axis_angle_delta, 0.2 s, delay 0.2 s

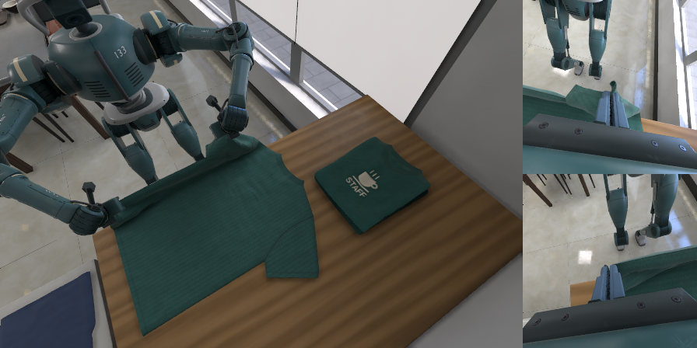R 440 -216 96, -61 0 -79, 0 100 0, 4. L 430 242 185, -61 -1 -79, 0 100 0, 4. Base. Camera 1013 83 849, -46 22 -86, 52 85 -6

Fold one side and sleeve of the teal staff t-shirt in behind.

right position: 2.0 0.0 0.0; rotation: 0.02 0.99 0.14 3.5; gripper: 0.1
left position: 4.2 -0.1 0.0; rotation: 0.12 0.99 -0.01 3.6; gripper: 0.2
